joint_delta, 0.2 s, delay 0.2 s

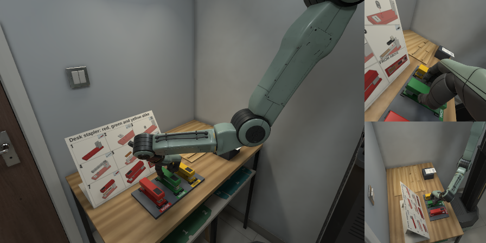R joints -47 18 68 -34 -108 134, 486 240 852, 17 -2 -99, 3 -100 3, 25, tips 20 35 148, 31 80 150, 8 79 150, -13 51 68. Torso joints 787. Base. Camera -30 630 1383, 66 -63 -41, -70 -71 -2

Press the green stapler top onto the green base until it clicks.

R499501489503509507485t504536486i497481494m499481492r500500500 B500500500
